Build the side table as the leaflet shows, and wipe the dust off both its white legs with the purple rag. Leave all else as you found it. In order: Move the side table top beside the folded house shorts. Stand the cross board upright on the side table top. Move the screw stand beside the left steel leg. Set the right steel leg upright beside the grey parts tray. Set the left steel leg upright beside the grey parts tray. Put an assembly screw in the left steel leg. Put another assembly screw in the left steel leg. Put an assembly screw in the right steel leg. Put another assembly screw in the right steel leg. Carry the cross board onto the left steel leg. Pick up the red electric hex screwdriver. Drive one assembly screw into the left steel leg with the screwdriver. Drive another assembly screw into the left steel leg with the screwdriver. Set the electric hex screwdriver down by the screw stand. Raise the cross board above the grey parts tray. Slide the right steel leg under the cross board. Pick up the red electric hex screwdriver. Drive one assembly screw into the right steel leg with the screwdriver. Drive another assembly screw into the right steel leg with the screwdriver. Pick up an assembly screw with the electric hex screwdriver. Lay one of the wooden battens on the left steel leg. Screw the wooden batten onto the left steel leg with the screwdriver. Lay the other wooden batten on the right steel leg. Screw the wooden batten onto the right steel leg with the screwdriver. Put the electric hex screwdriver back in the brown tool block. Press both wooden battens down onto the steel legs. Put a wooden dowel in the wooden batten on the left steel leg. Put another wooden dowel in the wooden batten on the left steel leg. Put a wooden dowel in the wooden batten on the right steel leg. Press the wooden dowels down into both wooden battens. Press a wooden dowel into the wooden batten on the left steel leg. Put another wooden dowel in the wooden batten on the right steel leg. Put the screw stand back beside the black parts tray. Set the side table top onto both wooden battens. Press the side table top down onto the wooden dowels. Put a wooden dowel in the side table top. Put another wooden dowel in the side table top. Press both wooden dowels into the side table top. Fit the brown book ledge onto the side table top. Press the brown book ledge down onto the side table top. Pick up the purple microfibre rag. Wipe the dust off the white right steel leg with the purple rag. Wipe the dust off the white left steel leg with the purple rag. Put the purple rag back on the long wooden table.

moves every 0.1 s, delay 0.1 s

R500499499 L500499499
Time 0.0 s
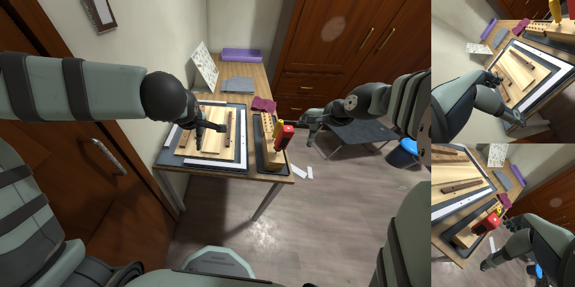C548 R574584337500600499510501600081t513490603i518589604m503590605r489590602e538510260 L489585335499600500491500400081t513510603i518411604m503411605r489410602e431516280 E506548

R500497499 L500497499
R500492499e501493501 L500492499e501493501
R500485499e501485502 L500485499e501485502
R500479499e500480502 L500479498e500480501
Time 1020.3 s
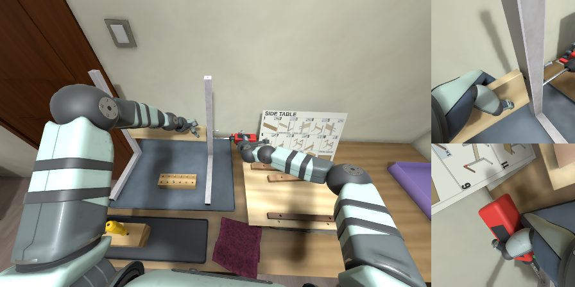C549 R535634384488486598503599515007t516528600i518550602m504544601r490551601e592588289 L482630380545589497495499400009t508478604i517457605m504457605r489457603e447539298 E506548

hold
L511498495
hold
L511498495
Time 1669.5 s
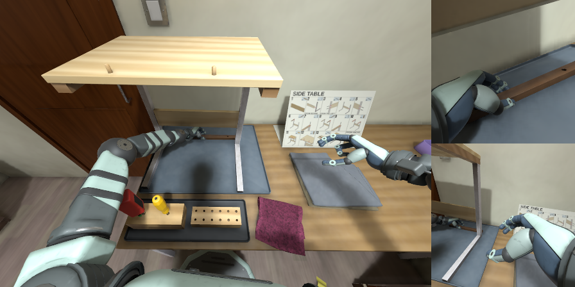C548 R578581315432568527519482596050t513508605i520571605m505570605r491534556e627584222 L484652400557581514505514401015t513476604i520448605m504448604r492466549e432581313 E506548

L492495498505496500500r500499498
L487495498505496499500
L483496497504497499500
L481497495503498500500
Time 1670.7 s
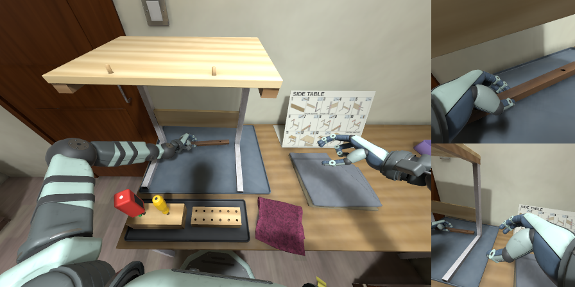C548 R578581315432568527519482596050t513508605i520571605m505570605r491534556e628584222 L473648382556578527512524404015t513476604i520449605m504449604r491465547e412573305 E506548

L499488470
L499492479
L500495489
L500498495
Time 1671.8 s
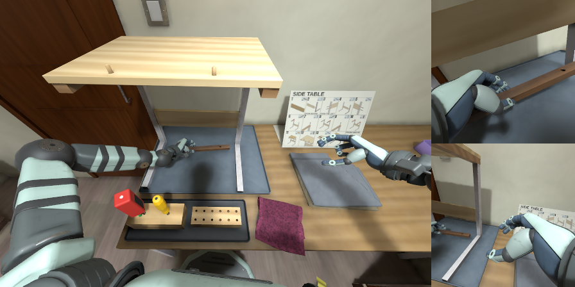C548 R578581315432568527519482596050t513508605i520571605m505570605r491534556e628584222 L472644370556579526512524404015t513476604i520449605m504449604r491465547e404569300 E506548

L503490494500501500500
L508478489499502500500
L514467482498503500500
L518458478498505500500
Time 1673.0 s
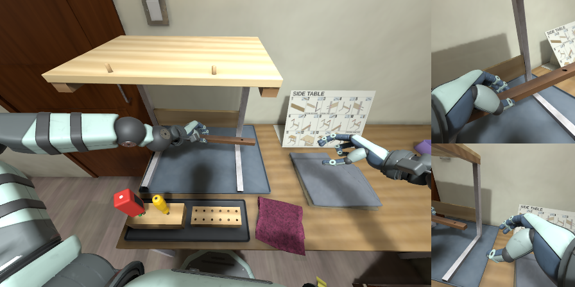C548 R578581315432568527519482596050t513508605i520571605m505570605r491534556e628584222 L493596346558581512495518402015t512476604i520449605m506448605r491464547e405536286 E506548

L516463480499505501500
L511474486e505488492
L505486492500502500500e502495497
L501494496e501498499
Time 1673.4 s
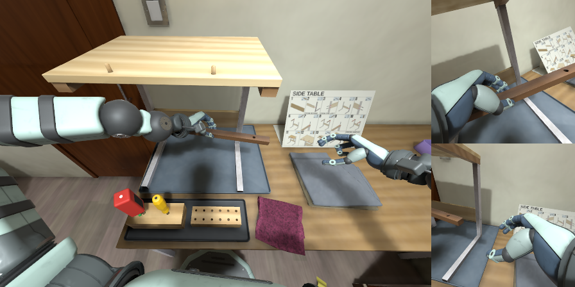C547 R578581315432568527519482596050t513508605i520571605m505570605r491534556e627584222 L498585340557581509490517402015t512476604i520449605m506448605r491463547e407530282 E506548

hold
hold
hold
B497502501
B488506503
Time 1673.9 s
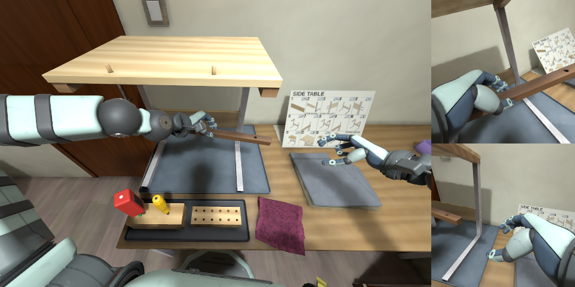C547 R578581315432568527519482596050t513508605i520571605m505570605r491534556e628584222 L499584339557581508489517402015t512476604i520449605m506448605r491463547e408529282 E506548

B475511506
B463516509
B454520511
B447523513
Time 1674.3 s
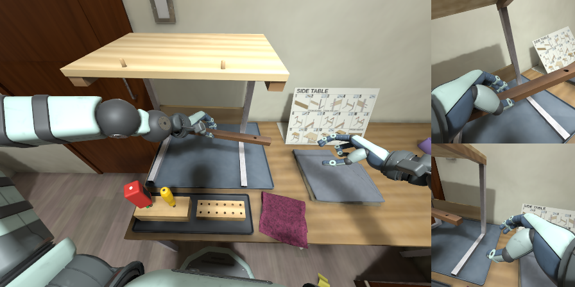C548 R577581314432568527519482596050t513508605i520571605m505570605r491534556e625584219 L498584338557582508489517402015t512476604i520449605m506448605r491463547e405529277 E506548

Lt508455470 B445524513
B446523513
B450521512
B458518511
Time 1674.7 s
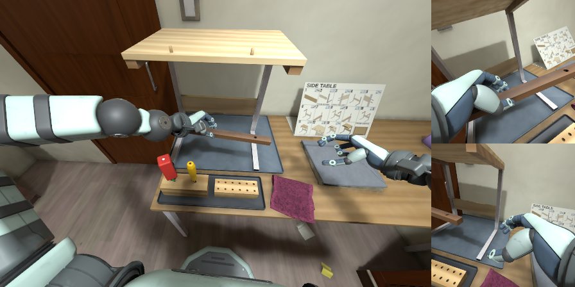C547 R578581315432568527519481596050t513508605i520571605m505570605r491534556e627584221 L499584340558581508490518402015t512476604i520449605m506448605r491464547e407529279 E506548

B468514508
B480509505
hold
hold
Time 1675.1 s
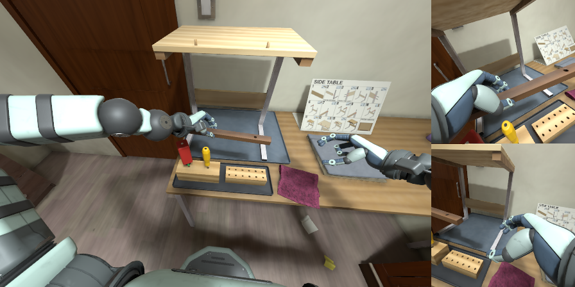C547 R578581316432568527519481596050t513508605i520571605m505570605r491534556e629584224 L499584340558581509490518402015t512476604i520449605m506448605r491464547e409530283 E506548

B500500500
R500498500 L500498500
R498492496e500494500 L497492496e500494500
R497486496e500488500 L497486496e500488500
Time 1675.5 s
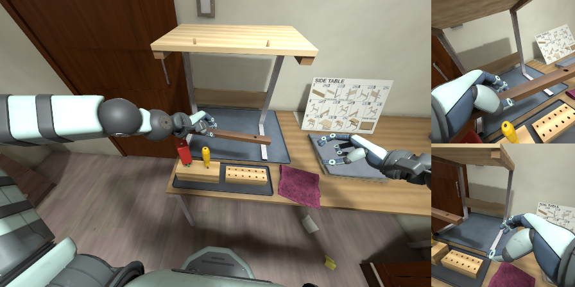C548 R578581315432568526519482596050t513508605i520571605m505570605r491534556e627583222 L498584339557582508489517402015t512476604i520449605m506448605r491464547e407529281 E506548

R499483499e500483500 L499483499e500484501
R500480500e500479501 L500480500e501481501
R499475499e500476502 L500475499e501478499
R499474498e500477502 L499474498t509455470i496525487m498524486e500478499
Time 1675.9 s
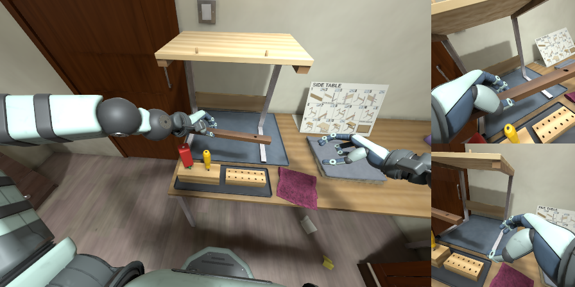C548 R578581315432568527519482596050t513508605i520571605m505570605r491534556e628582222 L499584339557581508489517402015t512476604i520449605m506448605r491464547e408528281 E506548

R499476498e500477501 L498475498e500479500
R499478499e500478500 L499477499e500479501
R499479500e500478501 L499478500e501479501
R499479500e500478501 L499479500e501479501
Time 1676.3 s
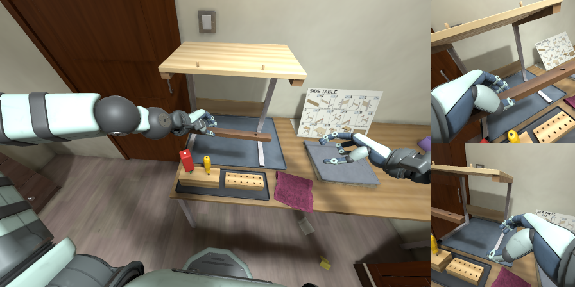C547 R578580315432568527519481596050t513508605i520571605m505570605r491534556e628582223 L499583339557581508489517402015t514477604i520449605m505449605r491464546e408528281 E506548

R499478499e500478500 L499478499e500479500
R499477498e500478500 L499478498t506454469m499521487e500479500
R499478498e500478501 L499478498e500479500
R499478499e500478501 L499478499e500480501
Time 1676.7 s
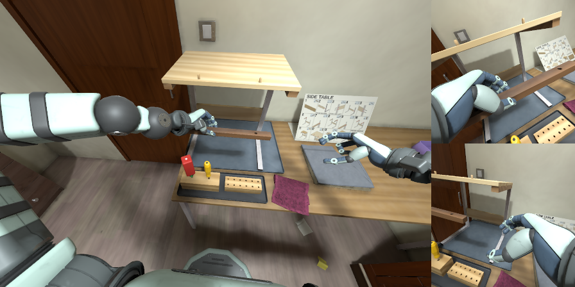C548 R578579315432568527519482596050t513508605i520571605m505570605r491534556e628583223 L499582339558581508489517402015t515477604i520449605m505450605r491464546e408529281 E506548

R499479499e500479501 L499478499e500480501
R499480499e500479500 L499479499e500480501
R498479499e500479500 L499479499e500480501
R498478498e500479501 L499479499e500480501
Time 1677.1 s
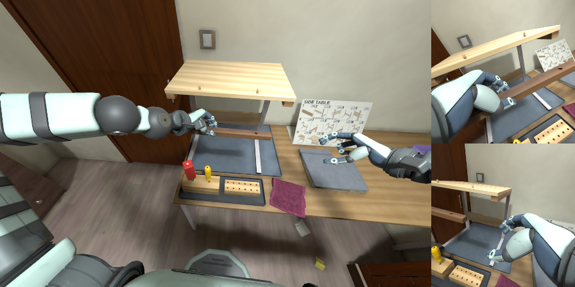C548 R578580315432568527519482596050t513508605i520571605m505570605r491534556e628582223 L499582339557581508489517402015t515477604i520449605m505450605r491464546e408528281 E506548

R499479498e500479500 L498479499e500480500
R499480499e500480500 L498480499e500480501
R499481499e500480500 L499481499t504454469e500480502
R499484499e500481498 L499484499e501481503
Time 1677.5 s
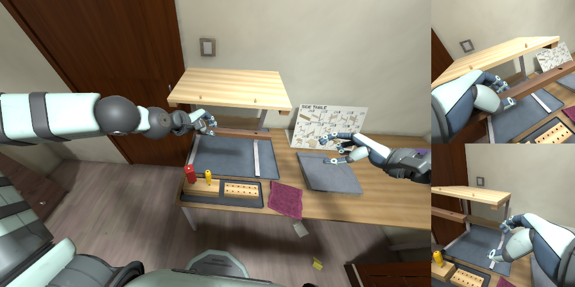C547 R578580315432568527519482596050t513508605i520571605m505570605r491534556e628582223 L499583339558581508489517402015t515477604i520449605m505450605r491464546e408528281 E506548

R499489499e500486499 L499489498e500487503
L499495498
hold
hold
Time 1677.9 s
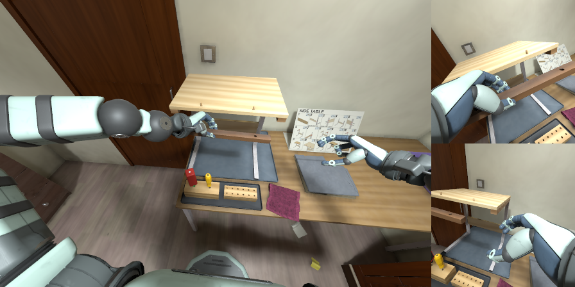C547 R578582315432568527519482596050t513508605i520571605m505570605r491534556e628584222 L499585339557581508489517402015t514477604i520449605m505449605r491464546e408530282 E506548

hold
hold
L499496500500500498500
R498498499 L500493502500500496500
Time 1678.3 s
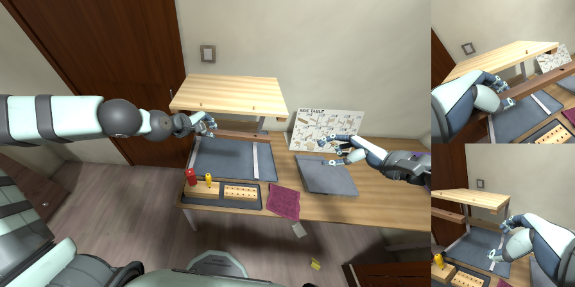C547 R578582315432568527519482596050t513508605i520571605m505570605r491534556e627584222 L499584340558581508490517402015t514477604i520449605m505449605r491464546e407530282 E506548

R497496501500500501500 L502486507499500491500
R494494506500499504500 L504479511498500485500
R488490515501498509500 L504475514497500482500
R483485523501498514500 L505473516497501480500
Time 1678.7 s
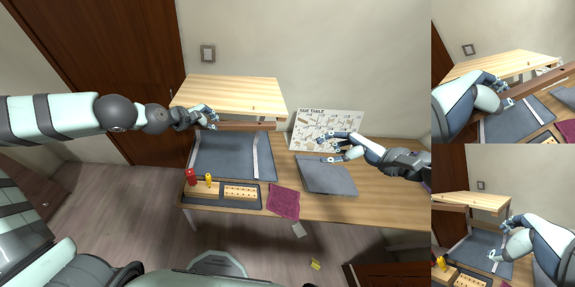C547 R575579319427563526519483597050t513508605i520571605m505570605r491534556e628581224 L501576344573568506493516402015t514477604i520449605m505449605r491464546e404534283 E506548

R479481527501498517500 L506472516498501480500
R477479530501497518500 L506472516498500480500
R477478530501497519500 L507472515497500480500
R476478530501497519500 L507473514497500480500
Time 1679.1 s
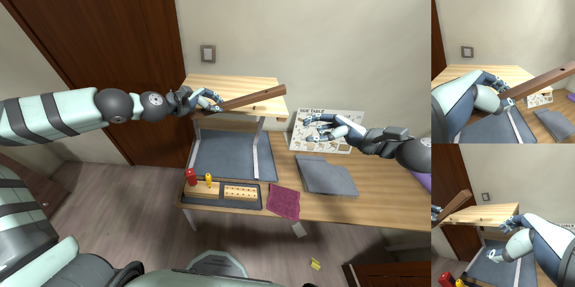C548 R565570332412542522519487597050t513508605i520571605m505570605r491534556e628571232 L505563352590544503497513401015t514477604i520449605m505449605r491464546e402539286 E506548

R476479530502497519500 L507473514498500480500
R476479530502497520500 L507474515498500480500
R476480529501497520500 L507476516497501480500
R477481528501497519500 L506479517497501480500
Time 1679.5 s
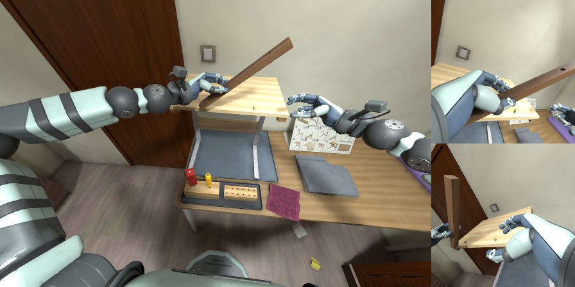C548 R555560345403514518517492598050t513508605i520571605m505570605r491534556e625562246 L509552359599516501500510400015t513477604i520449605m505449605r491464546e405544291 E506548

R477481528501497519500 L506485518497500480500
R477482527501497520500 L505491520496500480500
R476482527501498520500 L505493521496501480500
R476482527501498519500 L505494521496501480500
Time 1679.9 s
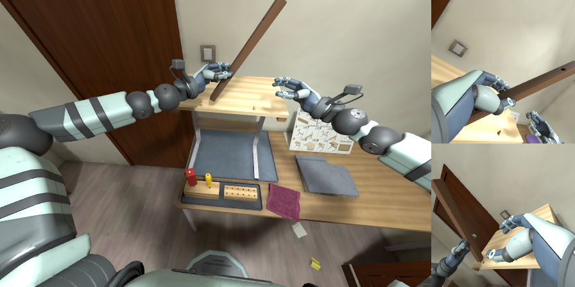C548 R545552358402485514514496599050t513508605i520571605m505570605r491534556e619559263 L512546368599486501501504400015t513477604i520449605m505449605r491464546e410551299 E506548

R476482527501497519500 L505494519496501481500
R477482526500497519500e475512540 L504495516497500484500
R478483524500498518500 L503497510498500489500
R480485521501498516500 L501498504499500493500
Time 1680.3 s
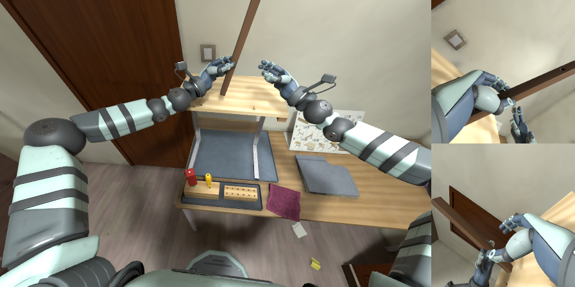C548 R536543369409459509511499599050t513508605i520571605m505570605r491534556e609563279 L514544375593464501501498400015t513477604i520449605m505449605r491464546e416558305 E506548

R485489513501499511500 L500497500
R492493506500500506500
R497496501500500503500
hold
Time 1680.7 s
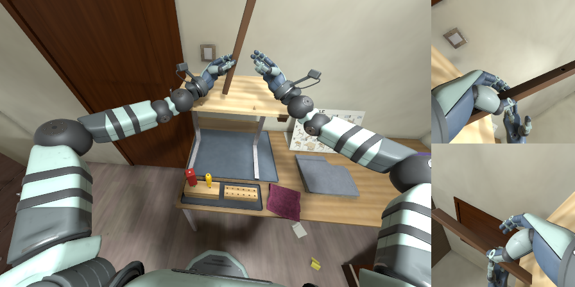C548 R532540374415449508509500600050t513508605i520571605m505570605r491534556e603565285 L515543376592461501501498400015t513477604i520449605m505449605r491464546e418559305 E506548

hold
hold
hold
hold
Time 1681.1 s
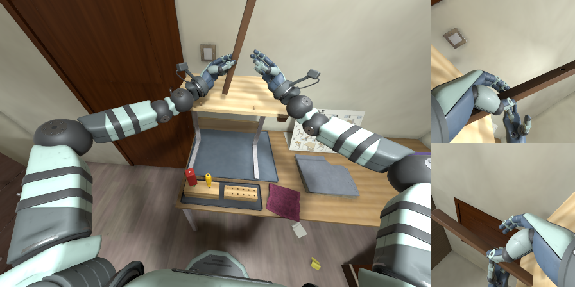C548 R532540374415448508509500600050t513508605i520571605m505570605r491534556e603565285 L515543376592461501501498400015t513477604i520449605m505449605r491464546e418559305 E506548

hold
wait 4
R501499498
hold
hold
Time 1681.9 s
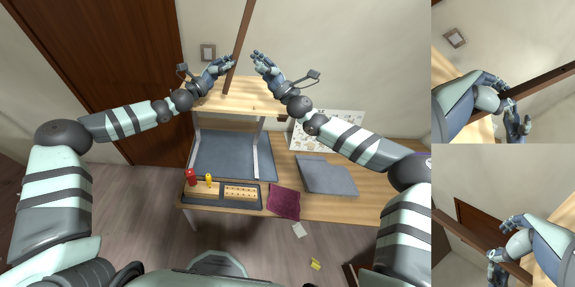C548 R532540374415449508509500600050t513508605i520571605m505570605r491534556e603565285 L515543376592461501501498400015t513477604i520449605m505449605r491464546e418559305 E506548

hold
R498498499
R495496499
R489492498500499500500
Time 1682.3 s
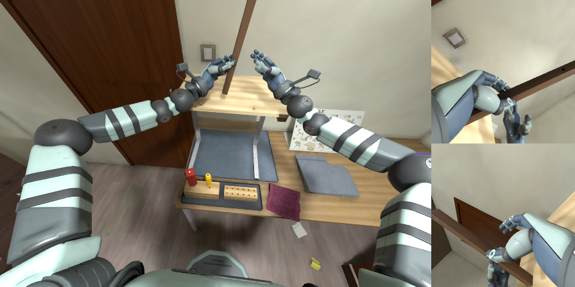C548 R531539374415449508509500600050t513508605i520571605m505570605r491534556e603565285 L514543376592461501501498400015t513477604i520449605m505449605r491464546e417559305 E506548

R485488498
R483486498501499500500
R482486498501499500500
R484488499
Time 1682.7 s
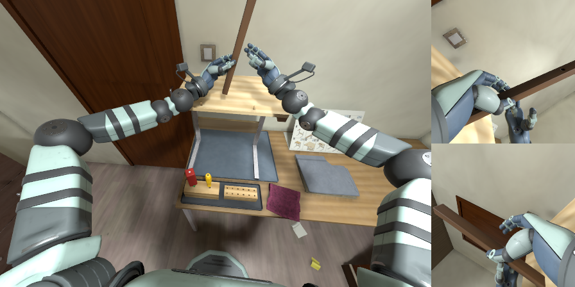C548 R524534374415448506508499600050t513508605i520571605m505570605r491534556e599562287 L515543376592461501501498400015t513477604i520449605m505449605r491464546e418559305 E506548

R487491499
R490492499
R491493499
R494496499
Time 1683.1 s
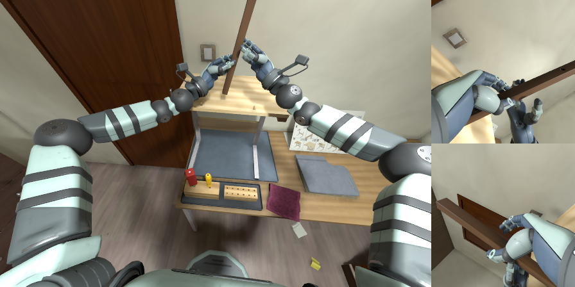C548 R520531374415448506507499600050t513508605i520571605m505570605r491534556e597560289 L515543376592461501501498400015t513477604i520449605m505449605r491464546e418559305 E506548

R496498498
hold
hold
hold
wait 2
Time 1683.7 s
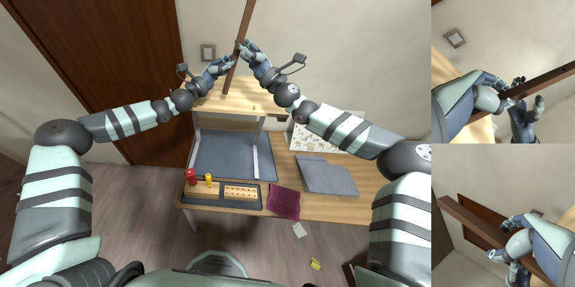C548 R518531375415448506508499600050t513508605i520571605m505570605r491534556e596559289 L515543376592461501501498400015t513477604i520449605m505449605r491464546e418559305 E506548

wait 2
R500499500t500503500i500496501m500496500
Rt500505500i500494501m500495500 Li496524488
Ri500495500m500495500
R500499499t500505500i500495500m500495500
Rt500504500i500494500m500495500
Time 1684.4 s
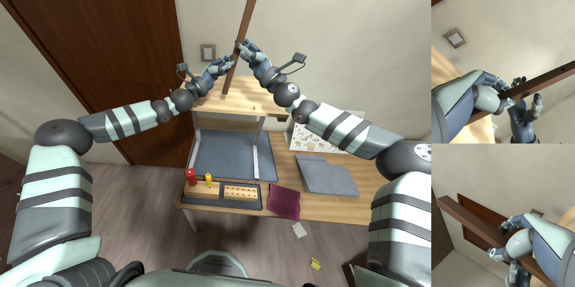C548 R518531375415448506508499600040t513512605i520565605m505565605r491534556e596559290 L515543376592461501501498400015t513477604i519449605m505449605r491464546e418559305 E506548

Rt500504500m500495500
Rt500504500i500494500m500495500
Rt500504500i500494500m500495500
Rt500505500i500494500m500495500
